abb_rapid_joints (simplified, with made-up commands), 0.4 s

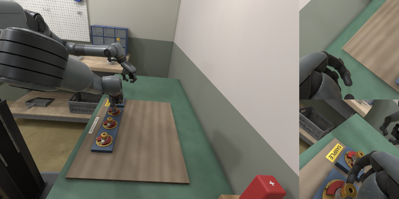R joints 84 29 -104 102 73 -21 10, 440 151 56, 0 2 -100, 2 100 2, 10, tips 16 27 108, 25 63 109, 6 45 63, -14 43 56. L joints -11 58 2 119 56 -60 4, 499 388 109, 0 0 -100, -96 29 0, 5, tips 17 -31 107, 25 -62 109, 6 -43 74, -13 -40 67. Torso joints 746. Base. Camera 558 -513 512, 9 86 -51, 99 -4 10
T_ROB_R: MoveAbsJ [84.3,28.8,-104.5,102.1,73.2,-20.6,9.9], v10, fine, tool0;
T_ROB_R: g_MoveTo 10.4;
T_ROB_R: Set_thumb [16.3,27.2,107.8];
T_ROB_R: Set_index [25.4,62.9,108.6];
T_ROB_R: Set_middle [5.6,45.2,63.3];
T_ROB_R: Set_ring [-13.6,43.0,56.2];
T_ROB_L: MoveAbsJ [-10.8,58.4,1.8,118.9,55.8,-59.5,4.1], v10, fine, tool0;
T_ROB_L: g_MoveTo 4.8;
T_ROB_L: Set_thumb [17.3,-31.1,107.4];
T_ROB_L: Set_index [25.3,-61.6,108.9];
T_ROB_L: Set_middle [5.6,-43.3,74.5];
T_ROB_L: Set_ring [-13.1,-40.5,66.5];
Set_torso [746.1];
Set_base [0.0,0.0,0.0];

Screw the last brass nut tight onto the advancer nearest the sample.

T_ROB_R: MoveAbsJ [67.1,30.9,-93.4,106.6,37.2,-39.3,45.2], v200, fine, tool0;
T_ROB_R: g_MoveTo 0.0;
T_ROB_R: Set_thumb [18.3,32.0,105.8];
T_ROB_R: Set_index [25.4,56.0,105.5];
T_ROB_R: Set_middle [5.6,45.2,63.2];
T_ROB_R: Set_ring [-13.5,43.1,56.1];
T_ROB_L: MoveAbsJ [-11.0,58.6,2.1,119.2,56.0,-59.7,4.2], v10, fine, tool0;
T_ROB_L: g_MoveTo 5.0;
T_ROB_L: Set_thumb [17.3,-30.6,107.9];
T_ROB_L: Set_index [25.0,-61.5,108.8];
T_ROB_L: Set_middle [5.6,-43.3,74.6];
T_ROB_L: Set_ring [-13.2,-40.4,66.6];
Set_torso [744.1];
